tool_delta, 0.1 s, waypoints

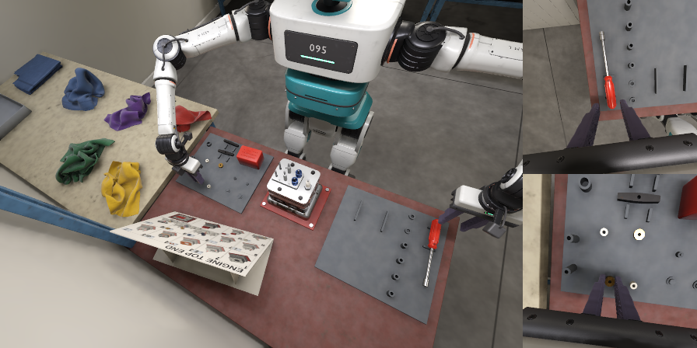R -394 845 444, 0 100 0, 88 0 -48, 20. L 444 744 194, 0 100 0, -90 0 43, 44. Base. Camera 866, -13 88 47, 99 15 0

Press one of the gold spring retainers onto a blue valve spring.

R504511468500500500481 L500500500500500500500 B500500500
